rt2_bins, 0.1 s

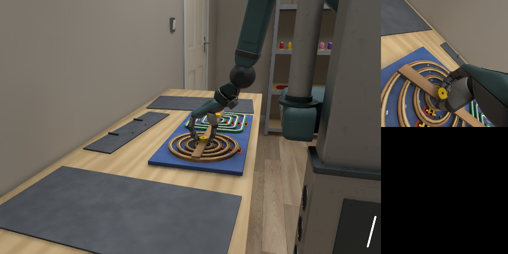R 99 431 50, 3 0 -100, 8 100 0, 32, tips 14 23 125, 21 70 125, 4 70 125. Base. Camera -752 250 400, 91 24 -34, 25 -97 0

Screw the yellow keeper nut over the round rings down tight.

0 128 128 128 129 123 137 169 129 128 128 128 128 128 128 128 128 128 128 128
